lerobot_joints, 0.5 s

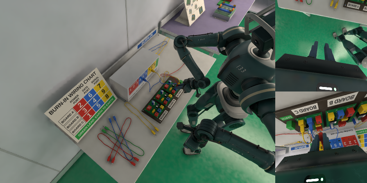R joints 82 8 -119 125 -131 110 158, 332 -88 118, 56 -38 -73, 57 82 1, 13. L joints -26 104 30 116 103 -83 -7, 382 375 289, 7 -5 -100, -64 -77 -1, 22. Torso joints 478. Base. Camera 626 606 1055, 0 -57 -82, -100 -2 1
{"right_j1.pos": 81.6, "right_j2.pos": 7.7, "right_j3.pos": -119.4, "right_j4.pos": 124.5, "right_j5.pos": -131.5, "right_j6.pos": 110.4, "right_j7.pos": 158.0, "right_grip.pos": 12, "left_j1.pos": -25.9, "left_j2.pos": 104.4, "left_j3.pos": 30.4, "left_j4.pos": 115.5, "left_j5.pos": 103.4, "left_j6.pos": -83.2, "left_j7.pos": -7.4, "left_grip.pos": 20, "t1.pos": 478.5, "forward.pos": 0.0, "left.pos": 0.0, "turn_left.pos": 0.0}

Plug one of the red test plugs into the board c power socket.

{"right_j1.pos": 80.0, "right_j2.pos": 6.9, "right_j3.pos": -122.9, "right_j4.pos": 121.2, "right_j5.pos": -134.4, "right_j6.pos": 109.9, "right_j7.pos": 159.5, "right_grip.pos": 0, "left_j1.pos": -25.9, "left_j2.pos": 104.3, "left_j3.pos": 30.4, "left_j4.pos": 115.5, "left_j5.pos": 103.4, "left_j6.pos": -83.1, "left_j7.pos": -7.5, "left_grip.pos": 20, "t1.pos": 478.6, "forward.pos": 0.1, "left.pos": 0.0, "turn_left.pos": 0.0}
